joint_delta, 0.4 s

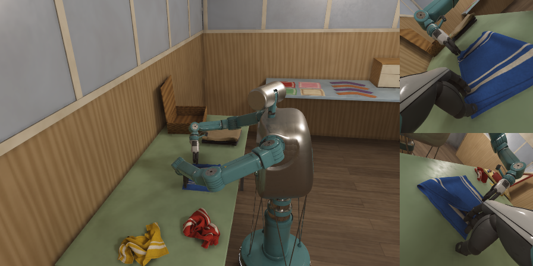R joints 69 29 -57 66 94 -81 -74, 551 -158 27, 0 0 -100, -16 99 0, 41, tips 9 14 124, 21 83 126, 4 57 126. L joints 80 32 -83 75 101 -54 -48, 557 102 19, 0 0 -100, -16 99 0, 30, tips 15 -24 124, 21 -69 125, 4 -69 125. Torso joints 254. Base. Camera 137 1499 1040, 20 -88 -43, -98 -21 -3

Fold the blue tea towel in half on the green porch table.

R498517509488507488474499t500500500i500500500m500501500 L500500500500500500500499t500500500i500499500m500499500 B500500500
